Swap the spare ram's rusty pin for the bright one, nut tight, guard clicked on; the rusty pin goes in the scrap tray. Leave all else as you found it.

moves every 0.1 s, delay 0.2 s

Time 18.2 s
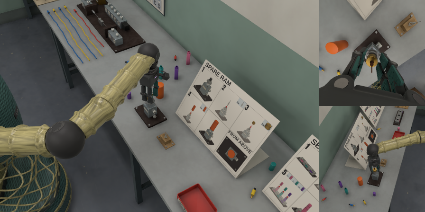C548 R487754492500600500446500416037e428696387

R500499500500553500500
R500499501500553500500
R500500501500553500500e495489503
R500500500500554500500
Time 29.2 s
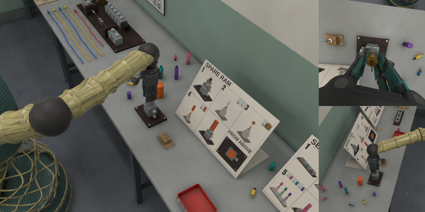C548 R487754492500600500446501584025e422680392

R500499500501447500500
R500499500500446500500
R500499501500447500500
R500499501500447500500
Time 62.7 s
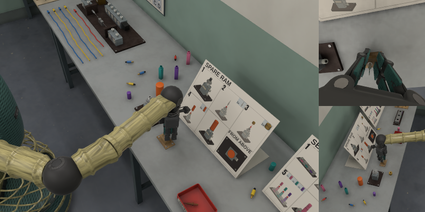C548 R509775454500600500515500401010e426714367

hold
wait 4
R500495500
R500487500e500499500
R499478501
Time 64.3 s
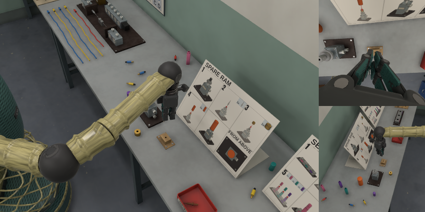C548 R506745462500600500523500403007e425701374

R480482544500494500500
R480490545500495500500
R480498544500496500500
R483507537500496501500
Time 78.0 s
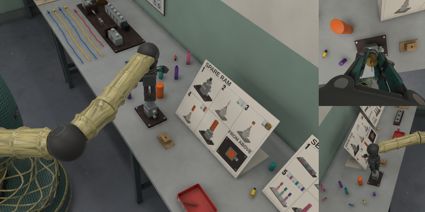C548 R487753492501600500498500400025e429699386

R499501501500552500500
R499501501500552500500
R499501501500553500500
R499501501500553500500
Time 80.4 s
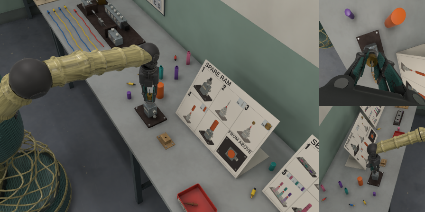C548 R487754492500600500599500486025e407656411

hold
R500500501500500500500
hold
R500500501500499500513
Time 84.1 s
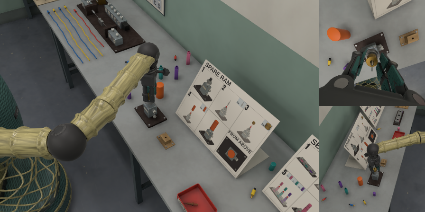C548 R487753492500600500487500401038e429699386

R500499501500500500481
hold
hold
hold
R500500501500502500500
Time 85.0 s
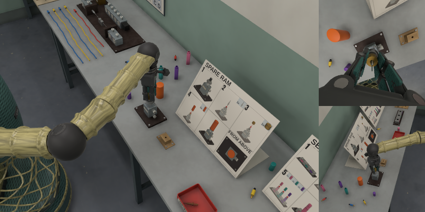C548 R487753492500600500481500402025e429698387

R500500501500551500500
R500500501500551500500
R500500501500551500500
R500500501500551500500
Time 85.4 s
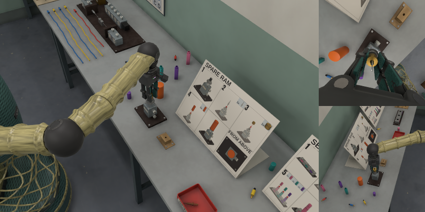C548 R487753492500600500422500438025e427692388

R500500501500553500500
R500500501500553500500
R500500501500554500500
R500500501500553500500
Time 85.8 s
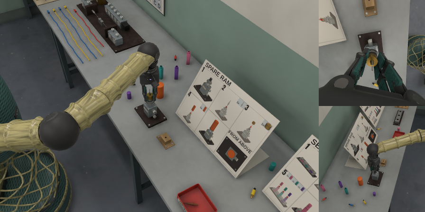C548 R487753492500600500400500501025e425687390

R500500501500554500500
R500500501500554500500
R500500501500554500500
R500500501500554500500
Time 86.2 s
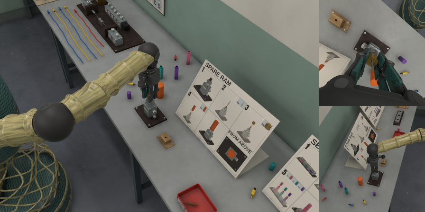C548 R487753492500600500432500574025e422680392

R500500501500554500500
R500500501500553500500
R500500501500553500500
R500499501500554500500
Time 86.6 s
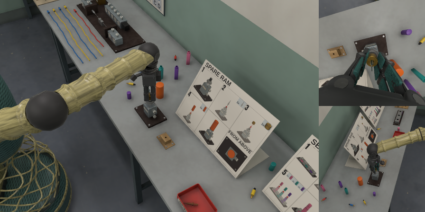C548 R487753492500600500508500600025e418672397

R500499501500554500500
R500499501500554500500
R500499502500554500500
R500499502500554500500
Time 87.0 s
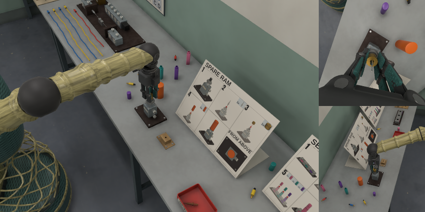C548 R487753492500600500583500555025e411662405

R500499502500553500500
R500499502500552500500
R500499501500536500500
R500499501500514500500
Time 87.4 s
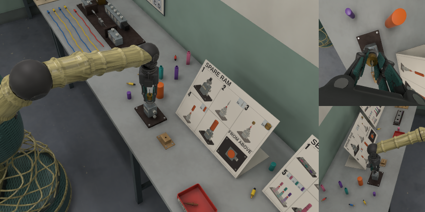C548 R487754492500600500599500487025e407655412

hold
hold
R500499502500498500513
R500499502500496500500
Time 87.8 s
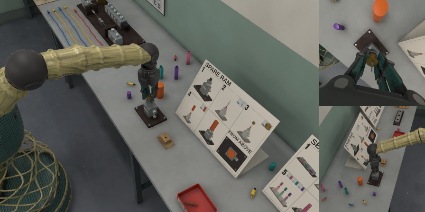C548 R487754492500600500590500456025e404652416

R500500501500491500500
R500500500500484500500
R500500499500468500500
R500500500500454500500
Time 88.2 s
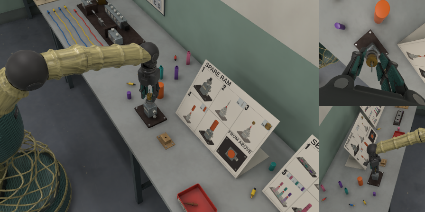C548 R487753493501600500592500462038e405653415

R500500500500447500500
R500500500500447500500
R499500500499446500500
R499500500500446500500
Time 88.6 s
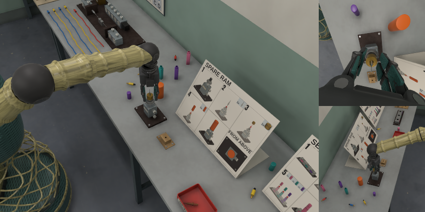C548 R487753492500600500598500522038e410659407

R500501500500446500500
R500501500500446500500
R500500501500446500500
R500500500500447500500
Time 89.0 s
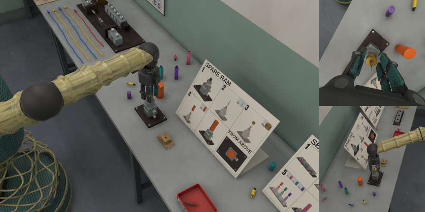C548 R487753492500600500551500586038e416668399

R500500500500447500500
R500500500500446500500
R500501501500446500500
R499501500500446500500
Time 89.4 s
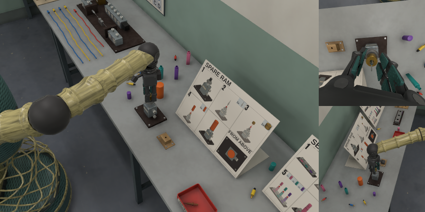C548 R487753492500600500472500596038e420677394

R500500500500446500500
R500500500500446500500
R499500501500447500500
R499500500500446500500
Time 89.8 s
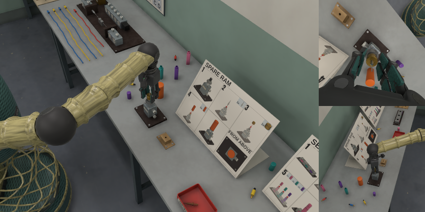C548 R487753492500600500411500545038e424685390

R500500500500447500500
R500500500500448500500
R500500501500449500500
R500500501500449500500
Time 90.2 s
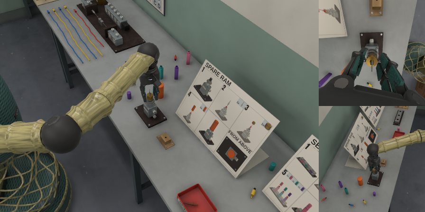C548 R487753492500600500406500467038e426691388

R500500500500449500500
R500501500500449500500
R499500500500465500500
R499500500500485500500
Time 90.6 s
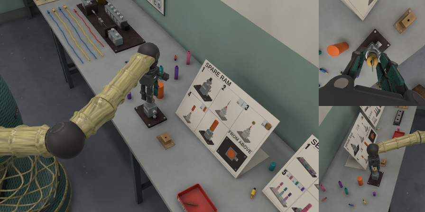C548 R487753492500600500465500406038e429698387

hold
hold
R500500501499500500481
hold
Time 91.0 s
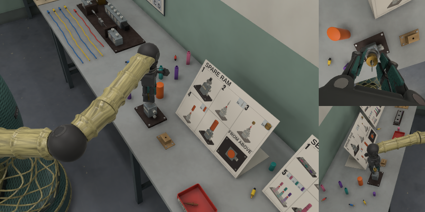C548 R487753492500600500487500401038e429699386

hold
hold
R500499501501501500500
R500499501500506500493
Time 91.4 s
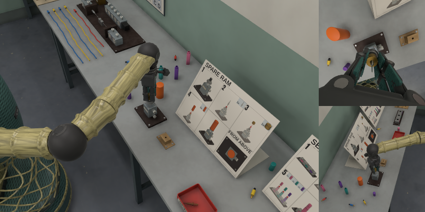C548 R487753492500600500487499401025e429699387

R500499501500514500504
R500499501500527500500
R500499501500541499500
R500499501500549499500
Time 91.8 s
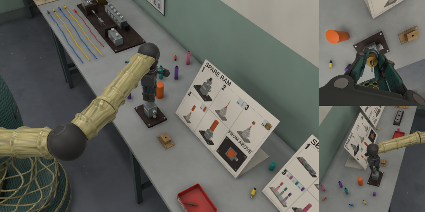C548 R487753492500600500477500403025e429698387

R500499501500552500500
R500499501500551500500
R500499501500551500500
R500499501500552500500
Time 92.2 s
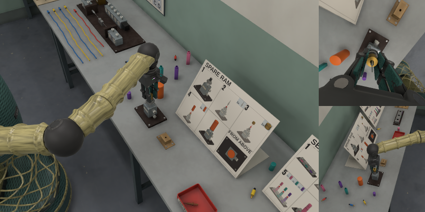C548 R487754492500600500421500439025e427693388

R500499501500553500500
R500499501500554500500
R500499501500554500500
R500499501500554500500
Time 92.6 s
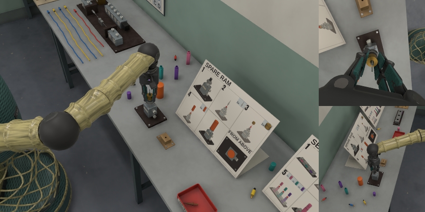C548 R487754492500600500403500523025e424685390

R500499501500553500500
R500499501500554500500
R500499501500554500500
R500499501500554500500
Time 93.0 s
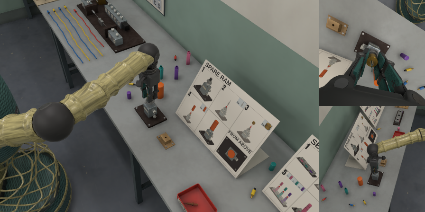C548 R487754492500600500450500587025e420678393

R500499501500554500500
R500499501500554500500
R500499501500554500500
R500499501500554500500
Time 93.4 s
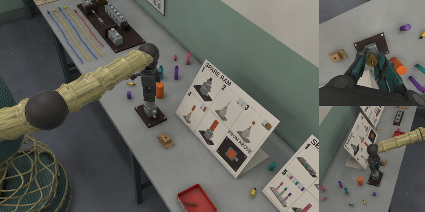C548 R487754492500600500529500596025e416670398

R500499501500554500500
R500499501500554500500
R500499501500554500500
R500499501500553500500
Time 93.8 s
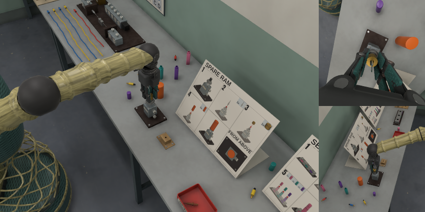C548 R487754492500600500585500553025e413663403

R500498502500553500500
R500498501500544500500
R500498501500522500500
R500498501499506500500
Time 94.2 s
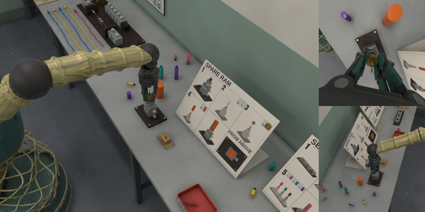C548 R487754492500600500597500475025e407655412

hold
hold
R500498501500498500513
R500498501501496500500
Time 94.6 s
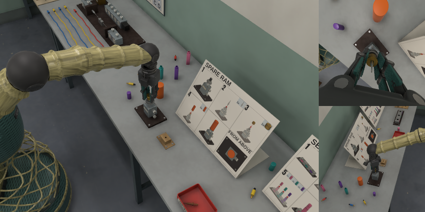C548 R487754492500600500590500456025e405653416

R500498501500491500500
R500500500500484500500
R500501500500468500500
R500501500500454500500
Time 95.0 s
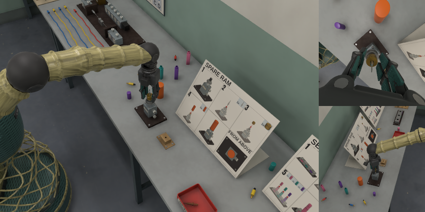C548 R487753492500600500592500462038e405653415

R500501500500448500500
R500500500500446500500
R499500500500446500500
R499500500500447500500
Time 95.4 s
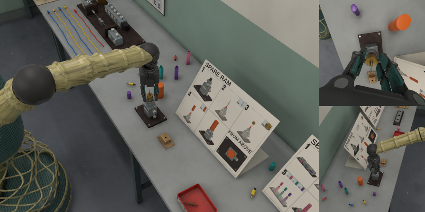C548 R487754492500600500598500522038e410660407

R500500500500447500500
R500500500500447500500
R500500500500446500500
R500500500500446500500
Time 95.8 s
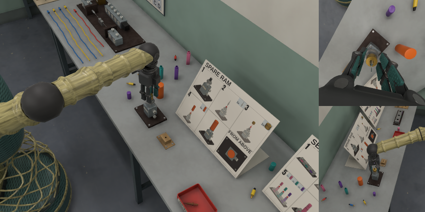C548 R487754492500600500551500586038e416669399

R500501501500446500500
R500501501500446500500
R499500500500446500500
R499500500500446500500
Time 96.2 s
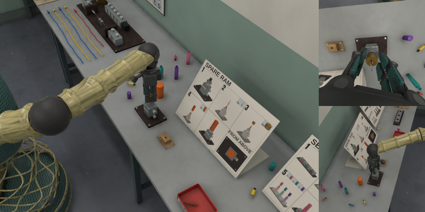C548 R487754492500600500472500596038e420678394

R500500500500446500500
R500501501500447500500
R500500500500447500500
R500500500500447500500
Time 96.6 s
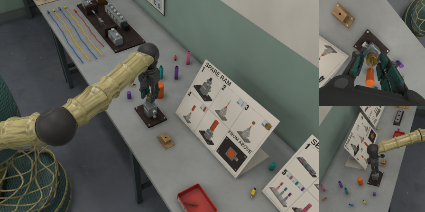C548 R487754492500600500407500536038e425687389

R500500500500447500500
R499500501500448500500
R499500501500449500500
R500500500500449500500
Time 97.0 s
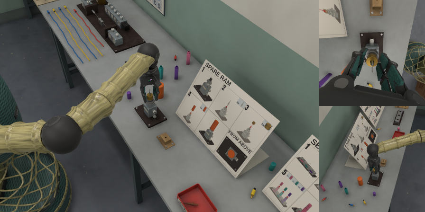C548 R487754492500600500406500467038e426692388

R500500500500449500500
R500500500500449500500
R500500500500464500500
R500500500499485500500
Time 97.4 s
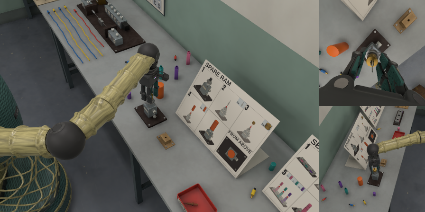C548 R487754492500600500456500410038e428698387

hold
hold
R500500501500501500481
hold
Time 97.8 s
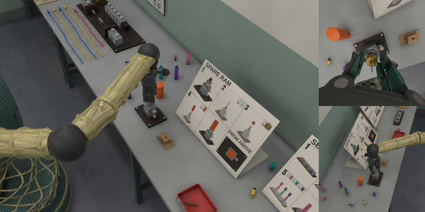C548 R487754492500600500487500401038e429699387

hold
hold
hold
R500500501500505500493
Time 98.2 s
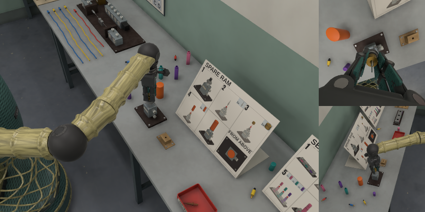C548 R487754492500600500487500401025e429699387

R500499501500513500500
R500499501500528500504
R499500501500542500500
R500499501500550500500
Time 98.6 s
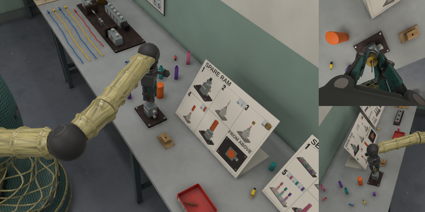C548 R487754492500600500473500404025e429699387

R500499501500551500500
R500499501500551500500
R500499501500552500500
R500499501500552500500
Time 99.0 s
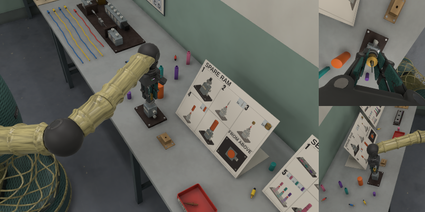C548 R487754492500600500415500447025e427694388

R500499501500553500500
R500499501500554500500
R500499501500554500500
R500499501500553500500
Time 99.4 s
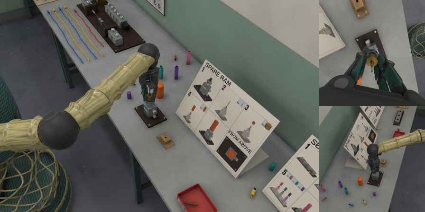C548 R487754492500600500403500523025e425687389

R500499501500553500500
R500499501500554500500
R500499501500554500500e493485508
R500499501500554500500
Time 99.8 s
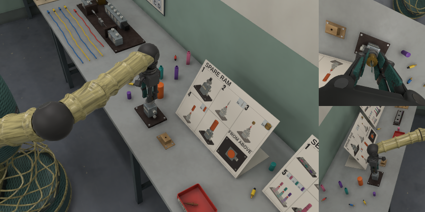C548 R487754492500600500450500587025e422680392

R500499501500554500500
R500499501500553500500
R500499501500554500500
R500499501500554500500
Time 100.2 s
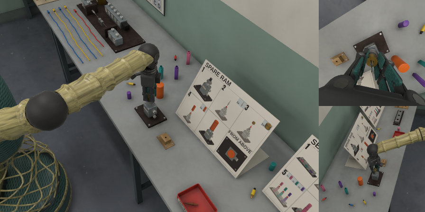C548 R487754492500600500529500596025e418673396

R500499501500554500500
R500499501500554500500
R500499501500554500500
R500499501499554501500
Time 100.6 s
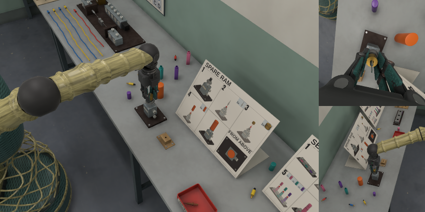C548 R487754492500600500590500544025e413665402

R500499501499554501500
R500498501500544500500
R500498501500522500500
hold
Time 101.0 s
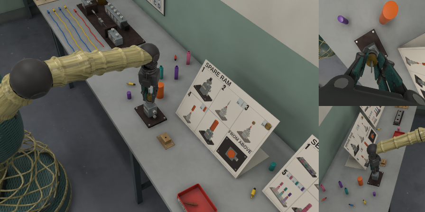C548 R487754492500600500594500467025e408656411

hold
R500498501500499500513
R500498501500497500500
R500499500500491500500
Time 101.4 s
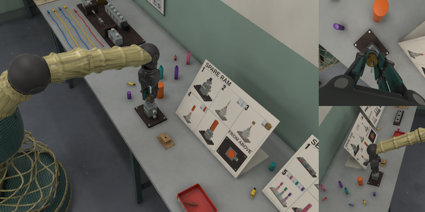C548 R487754492500600500590500456026e406654414

R500501500500483500500
R500501500500468500500
R499500500500454500500
R500500499500447500500
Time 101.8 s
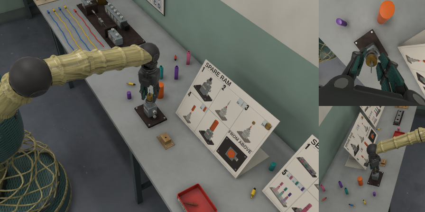C548 R487754492500600500597500475038e407655412

R500500500500447500500
R500500501500447500500
R500500500500446500500
R500501500500446500500
